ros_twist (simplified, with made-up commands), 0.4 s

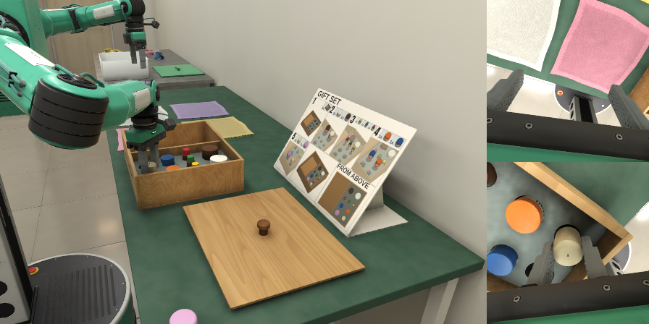R 384 -278 99, 1 0 -100, -71 -70 0, 34. L 449 330 280, 0 0 -100, 17 -99 0, 110. Base. Camera 280 -1220 544, 34 84 -42, 93 -37 1

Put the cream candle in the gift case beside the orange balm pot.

right_twist: {linear: {x: -0.001, y: 0.000, z: -0.024}, angular: {x: 0.00, y: 0.00, z: 0.00}}
right_gripper: {position: 0.000}
left_twist: {linear: {x: 0.000, y: 0.000, z: 0.000}, angular: {x: 0.00, y: 0.00, z: 0.00}}
left_gripper: {position: 0.110}
cmd_vel: {linear: {x: 0.000, y: 0.000}, angular: {z: 0.000}}
